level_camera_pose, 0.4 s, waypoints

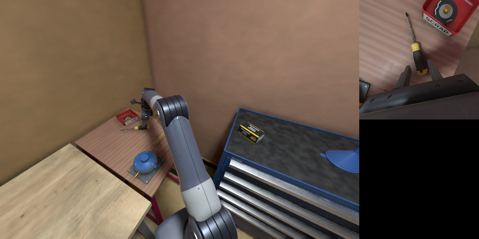R -238 549 631, -31 95 4, -14 -8 99, 44. Base. Camera 612, 0 64 77, 100 0 0
R440637408469595504486492599044 B500500500

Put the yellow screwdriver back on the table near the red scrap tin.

R448621395469595503486492599044
